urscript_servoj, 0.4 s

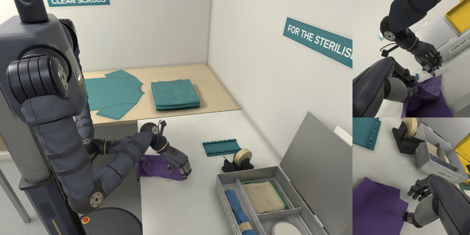R joints 4 19 -42 107 -19 -88 76, 428 -146 888, 0 0 -100, 85 -53 0, 36, tips 15 21 124, 21 72 125, 4 72 126, -13 73 121, -28 75 110. L joints -3 19 -83 97 -91 -66 102, 292 -57 924, 71 -22 -67, -64 19 -75, 0, tips 15 -38 124, 22 -50 126, 4 -49 125, -12 -47 122, -28 -49 109. Torso joints 881. Base. Camera 236 -794 1611, 23 80 -56, 96 -28 -1
servoj([0.0769, 0.3261, -0.7403, 1.8592, -0.3347, -1.5361, 1.3231]) # right
rq_move(159) # right
set_thumb([0.015, 0.021, 0.124]) # right
set_index([0.021, 0.072, 0.125]) # right
set_middle([0.004, 0.072, 0.126]) # right
set_ring([-0.013, 0.073, 0.121]) # right
set_little([-0.028, 0.075, 0.110]) # right
servoj([-0.0557, 0.3385, -1.4406, 1.6920, -1.5914, -1.1488, 1.7816]) # left
rq_move(255) # left
set_thumb([0.015, -0.038, 0.124]) # left
set_index([0.022, -0.050, 0.126]) # left
set_middle([0.004, -0.049, 0.125]) # left
set_ring([-0.012, -0.047, 0.122]) # left
set_little([-0.028, -0.049, 0.109]) # left
set_torso([0.881])
set_base([0.000, 0.000, 0.0000])

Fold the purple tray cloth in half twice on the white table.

servoj([0.0636, 0.3569, -0.7557, 1.8697, -0.3237, -1.4800, 1.2998]) # right
rq_move(154) # right
set_thumb([0.015, 0.020, 0.124]) # right
set_index([0.021, 0.073, 0.125]) # right
set_middle([0.004, 0.073, 0.126]) # right
set_ring([-0.013, 0.074, 0.121]) # right
set_little([-0.028, 0.076, 0.110]) # right
set_thumb([0.016, -0.046, 0.122]) # left
set_index([0.021, -0.043, 0.122]) # left
set_middle([0.004, -0.048, 0.124]) # left
set_little([-0.028, -0.050, 0.109]) # left
set_base([0.000, 0.000, -0.0001])
